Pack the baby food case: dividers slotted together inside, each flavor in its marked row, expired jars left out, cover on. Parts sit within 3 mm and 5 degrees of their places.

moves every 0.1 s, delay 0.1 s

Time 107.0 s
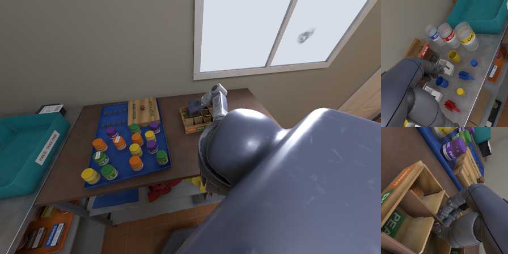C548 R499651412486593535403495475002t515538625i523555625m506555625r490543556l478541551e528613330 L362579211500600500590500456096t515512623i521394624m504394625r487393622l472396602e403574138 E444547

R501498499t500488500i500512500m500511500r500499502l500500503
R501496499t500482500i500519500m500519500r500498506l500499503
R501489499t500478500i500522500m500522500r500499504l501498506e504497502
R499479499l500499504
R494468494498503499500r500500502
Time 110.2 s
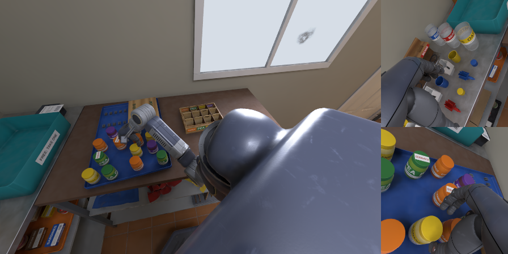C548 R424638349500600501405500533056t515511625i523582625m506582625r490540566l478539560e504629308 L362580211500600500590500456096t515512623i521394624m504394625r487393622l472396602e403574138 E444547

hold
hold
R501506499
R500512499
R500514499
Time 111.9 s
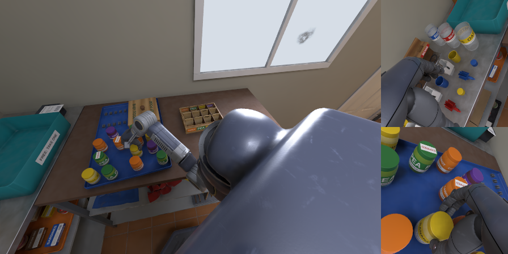C548 R423647349500600500405500533046t515516625i523577625m506577625r490540566l478539560e505631304 L362580211500600500590500456096t515512623i521394624m504394625r487393622l472396602e403574138 E444547

Rt500499500i500501500m500499500
Rt500507499i500498500m500498499r500500499l501501499
Rt501514497i500495499m500495498r500500497l501500497
Rt501518497i499492499m500492498l501500497
R501498500m500492498r500500497l501500497
R501491500t501517497i499491499m500490498r500500497l501500497
R501480500r500500497
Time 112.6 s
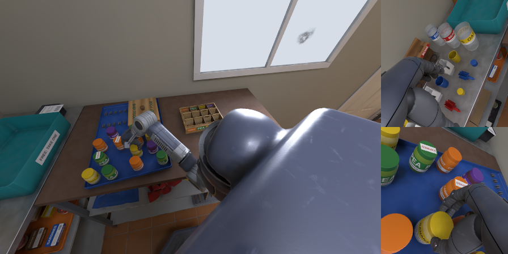C548 R423647349500600500405500533042t515519624i523575625m506576625r490540563l479539557e505631304 L362580211500600500590500456096t515512623i521394624m504394625r487393622l472396602e403574138 E444547

R503466501500501501500r500500497l500500498
R506455503500502501500e493489523
R517456509500503500500r500501497l500501498
R529463516500504499500
R538477521500504500500
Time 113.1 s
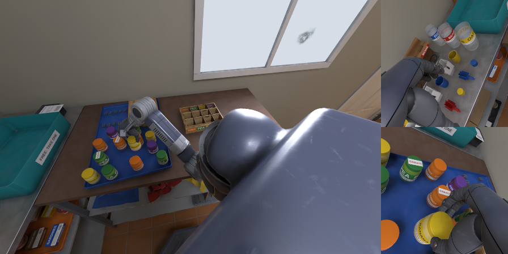C548 R427629351500600500406500535041t515519624i524575625m506575626r490540559l479539553e503627312 L362580211500600500590500456096t515512623i521394624m504394625r487393622l472396602e404574138 E444547

R544490524500504500500r500501499l500501499
R547498525500504500500
R547499525500503500500
R547499526500503500500r499501499l500501499
R546499526500504499500
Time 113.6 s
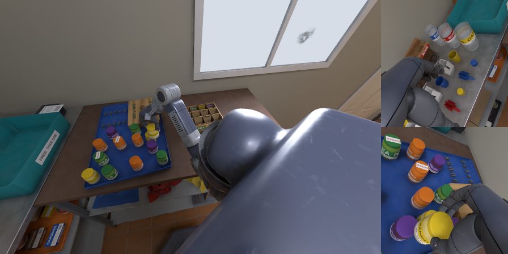C548 R450623363500600501409499542041t515519624i524575625m506575626r490541557l479541552e509626314 L362579211500600500590500456096t515512623i521394624m504394625r487393622l472396602e403574138 E444547

R546499525500504499500
R546499525500503500500
R547499525500503500500
R547499525500504500500
R546499525500504500500
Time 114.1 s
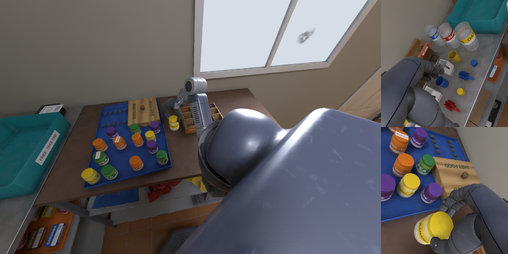C548 R476623378500600500412500548041t515519624i524575625m506575626r490542556l478542551e517625316 L362579211500600500590500456096t515512623i521394624m504394625r487393622l472396602e403574138 E444547

R546499525500503499500e517491511
R546499525500503500500e518490512
R546499525500504500500e517489512
R546499525500504500500
R546498524501503499500
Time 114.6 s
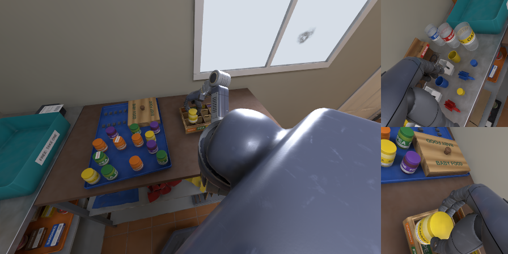C548 R501623392500600500416500554041t515519624i524575625m506575626r490542556l478542551e525620322 L362579211500600500590500456096t515512623i521394624m504394625r487393622l472396602e403574138 E444547

R544499523501503499500
R539500521501503500500
R527505514500503500500
R514509506
R504506501
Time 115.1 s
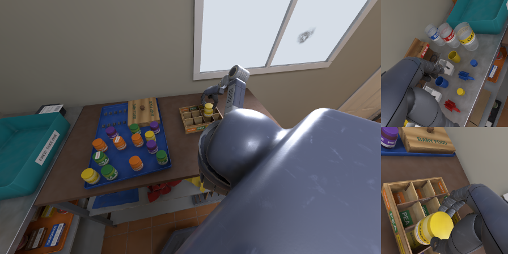C548 R522625403500600500419500559041t515519624i524575625m506575626r490542556l478542551e533613328 L362579211500600500590500456096t515512623i521394624m504394625r487393622l472396602e403574137 E444547

R500501499
R500498499501500500500
hold
hold
hold
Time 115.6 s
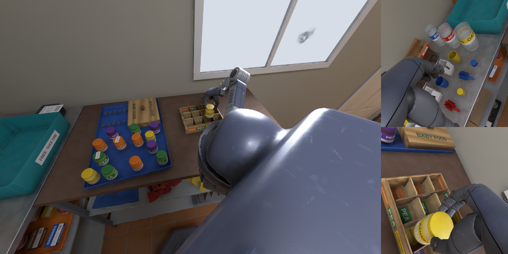C548 R523626404500600500419500559041t515519624i524575625m506575626r490542556l478542551e533613328 L362579211500600500590500456096t515512623i521394624m504394625r487393622l472396602e403574138 E444547

R500499498
hold
hold
hold
R500506499
R501514499
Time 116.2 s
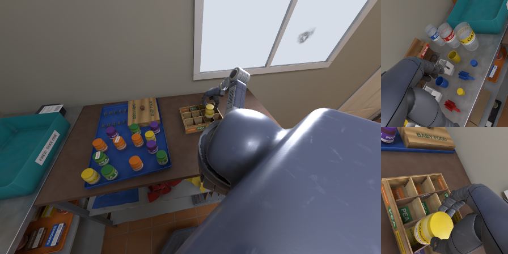C548 R523627404500600500419500559041t515519624i524575625m506575626r490542556l478542551e533614327 L362579211500600500590500456096t515512623i521394624m504394625r487393622l472396602e403574138 E444547

R501519499
R501521499
R501525499
R501527499
R500522498
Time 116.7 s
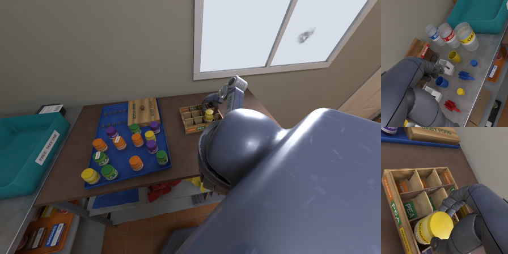C548 R523638404500600500419500559041t515519624i524575625m506575626r490542556l478542551e532617324 L362579211500600500590500456096t515512623i521394624m504394625r487393622l472396602e403574138 E444547

R500514498
R501506499
R501501499
hold
hold
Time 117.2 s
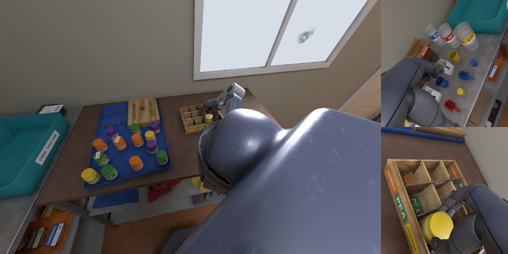C548 R524645404500600500419500559041t515519624i524575625m506575626r490542556l478542551e531619321 L362579211500600500590500456096t515512623i521394624m504394625r487393622l472396602e403574138 E444547

R500499499t501509499i499495499m500495499
R500500499t499500500i500499500m500499500
Rt500499500i500502500m500502500
Rt500498500i500503500m500503500
R501499499t500497500i500504500m500504500
R501497499t500494500i500506500m500506500r500499502l500499501
R500489499t500496500m500504500l501497503
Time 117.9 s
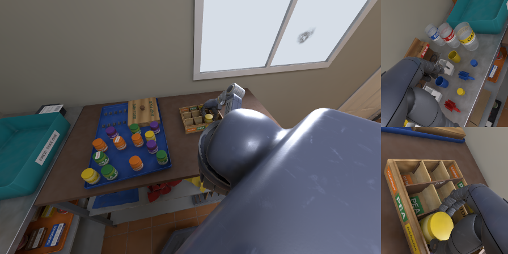C548 R523645404500600500419500559048t515515625i524578625m506578626r490542556l478542551e531619321 L362579211500600500590500456096t515512623i521394624m504394625r487393622l472396602e403574138 E444547

R498482498r500499506l500499504
R490475493500498501500r500499504l500499503
R479473486500496501500
R468481479500496500500r500500502l500500503
R461493474500496500500
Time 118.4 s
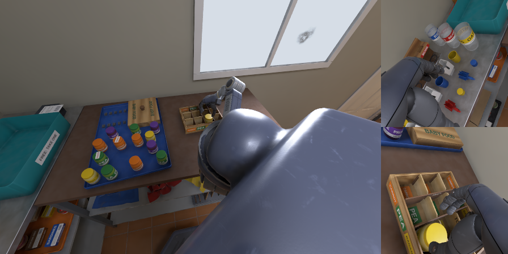C548 R518635401499600501418499557056t515511625i524582625m506582626r490540562l478539555e530619322 L362579211500600500590500456096t515512623i521394624m504394625r487393622l472396602e403574138 E444547

R459498473500495500500r500500502l501501503
R459499473500495500500r500500502l501500502
R459500473500496500500r500500502e490510485
R459500473499496500500r500500502
R459500473499496501500
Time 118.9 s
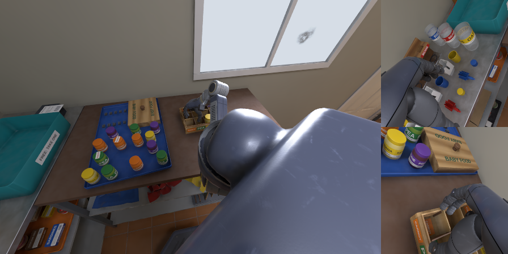C548 R496634387500600501413500550056t515511625i524582625m506582626r490540565l478540559e523626314 L362579211500600500590500456096t515512623i521394624m504394625r487393622l472396602e403574138 E444547

R458500473500495501500
R458499474500495500500
R459499474500496500500
R459500473500496501500
R459500473500495501500
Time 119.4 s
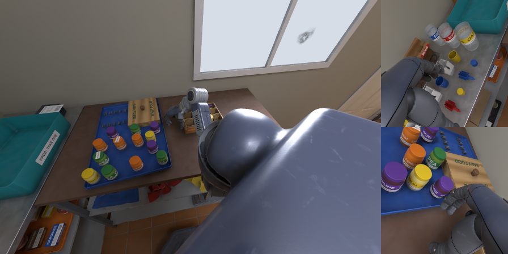C548 R472634373500600501410500543056t515511625i524582625m506582626r490540566l478540559e517630308 L362580211500600500590500456096t515512623i521394624m504394625r487393622l472396602e403574138 E444547

R459500474500496500500
R460500474499496500500
R462502475499496500500
R467505478500496501500
R480510486
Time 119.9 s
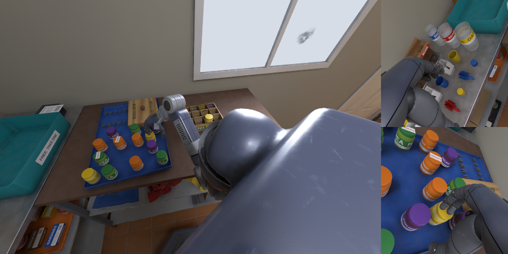C548 R449634358500600500406500535056t515511625i524582625m506582626r490540566l478540559e511631305 L362580211500600500590500456096t515512623i521394624m504394625r487393622l472396602e403574138 E444547

R492512494
R499508498500500500500
hold
hold
hold
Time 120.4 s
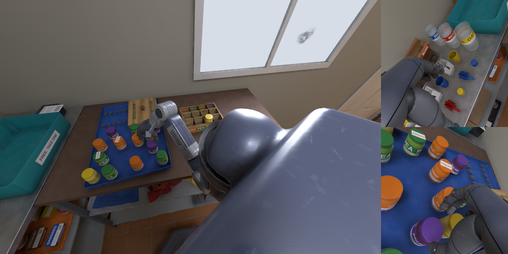C548 R443638354500600500406500533056t515511625i524582625m506582626r490540566l478540559e511632302 L362580211500600500590500456096t515512623i521394624m504394625r487393622l472396602e403574138 E444547

hold
hold
R501499501
hold
R501500501
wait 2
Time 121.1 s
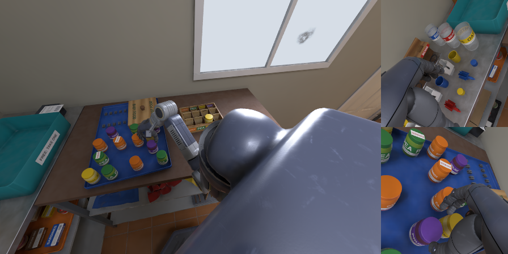C548 R443638355500600500406500533056t515511625i524582625m506582626r490540566l478540559e511632303 L362580211500600500590500456096t515512623i521394624m504394625r487393622l472396602e403574138 E444547

R502505499
R502511499
R502514499
R502514499
R502513500
R501511500
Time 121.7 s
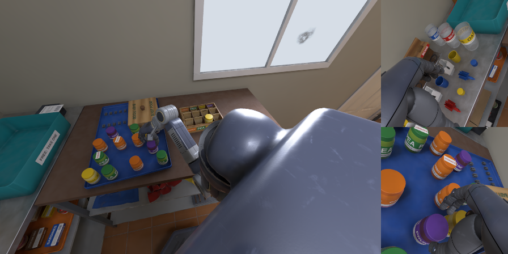C548 R444644354500600500406500533056t515511625i524582625m506582626r490540566l478540559e511633299 L362580211500600500590500456096t515512623i521394624m504394625r487393622l472396602e403574138 E444547

R501506500
hold
hold
Rt500504500i500496500m500495500
R501500500t500505500i500495500
Rt500505500i500495500m500494500
